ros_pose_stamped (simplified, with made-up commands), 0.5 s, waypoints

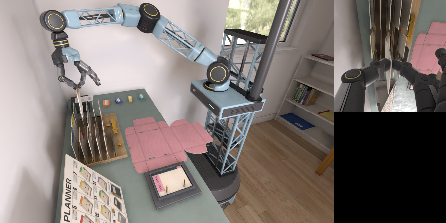R 844 -46 327, -10 9 -99, -99 -3 10, 0, tips 0 -10 175, 30 97 175, 0 9 178, -30 97 175. Base. Camera 728 865 717, -31 -78 -55, -94 35 3
pose: {position: {x: 0.8445, y: -0.0461, z: 0.3269}, orientation: {x: 0.713, y: -0.697, z: -0.070, w: 0.003}}
gripper: {position: 0.0000}
thumb: {thumb_x: 0.0000, thumb_y: -0.0104, thumb_z: 0.1746}
index: {index_x: 0.0303, index_y: 0.0973, index_z: 0.1749}
middle: {middle_x: 0.0000, middle_y: 0.0090, middle_z: 0.1775}
ring: {ring_x: -0.0303, ring_y: 0.0972, ring_z: 0.1749}
base: {forward: 0.0000, left: 0.0000, turn_left: 0.000}

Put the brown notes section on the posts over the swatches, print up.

pose: {position: {x: 0.8288, y: -0.0475, z: 0.3396}, orientation: {x: 0.713, y: -0.698, z: -0.073, w: 0.004}}
gripper: {position: 0.0003}
thumb: {thumb_x: 0.0000, thumb_y: 0.0056, thumb_z: 0.1664}
index: {index_x: 0.0303, index_y: 0.0952, index_z: 0.1760}
middle: {middle_x: 0.0000, middle_y: -0.0182, middle_z: 0.1629}
ring: {ring_x: -0.0303, ring_y: 0.0952, ring_z: 0.1760}
